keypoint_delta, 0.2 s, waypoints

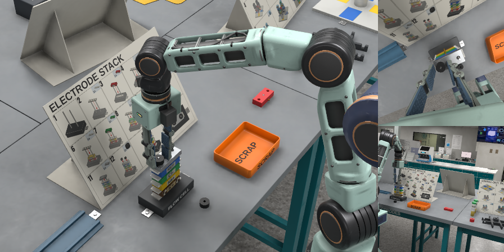R -63 1017 1036, 1 100 0, 75 -1 67, 34. Base. Camera 1182, 1 67 75, 100 -1 0

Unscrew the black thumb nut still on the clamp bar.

R501500500485500523510501477 B500500500
